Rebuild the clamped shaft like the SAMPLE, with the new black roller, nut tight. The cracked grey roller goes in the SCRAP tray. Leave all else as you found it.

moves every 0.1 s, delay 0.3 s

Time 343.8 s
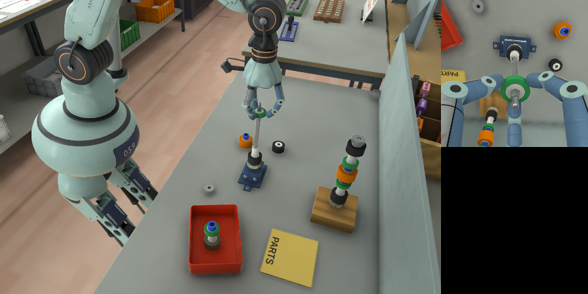C541 R526631435500600500571500571034t500476647i522512647m478513647e452528458

R498504503486502497500
R499503504483502496500
R499503504483502496500i497499499
R499503505483502496500
R499504505483502496500
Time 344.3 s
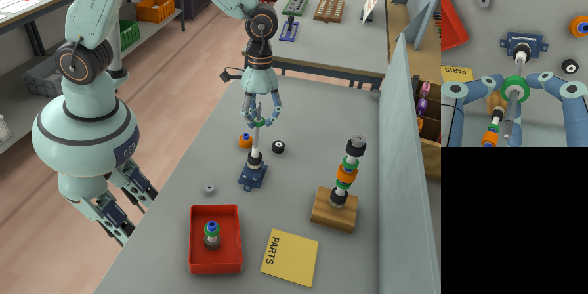C541 R526636436504598479573511568034t500476647i521512646m478513647e451527462

R500504504486501497500t500504498i499500500m506498498
R500502503490501497500i498499500
R500501502494501498500
hold
hold
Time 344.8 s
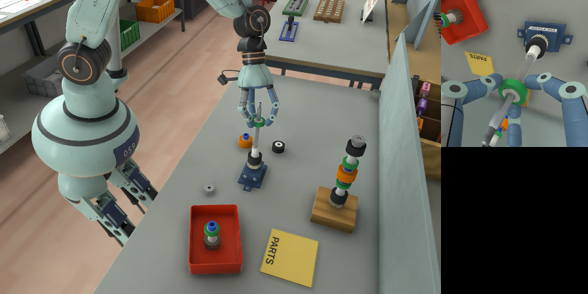C541 R526637437510588454575523561033t500475647i519512645m477513647e451527467

R499504502t500506498i498499499m507497497
R499509502t500507497i497498498m509497496
R500517501m509496496
R500524501t500508498i497498499m510496497
R500529502t500508498m509496497
